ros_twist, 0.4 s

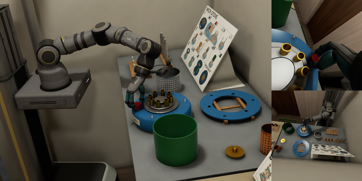R 479 -250 75, 0 0 -100, -67 -75 0, 22, tips 12 21 104, 20 57 105, 4 55 105. Base. Camera 693 -1377 734, -16 87 -46, 99 13 -10

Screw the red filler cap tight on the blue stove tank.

twist: {linear: {x: 0.002, y: -0.001, z: 0.000}, angular: {x: 0.02, y: -0.01, z: 0.91}}
gripper: {position: 0.024}
thumb: {thumb_x: -0.006, thumb_y: -0.047, thumb_z: 0.012}
index: {index_x: 0.003, index_y: 0.020, index_z: 0.006}
middle: {middle_x: -0.001, middle_y: 0.025, middle_z: 0.010}
cmd_vel: {linear: {x: 0.000, y: 0.000}, angular: {z: 0.000}}
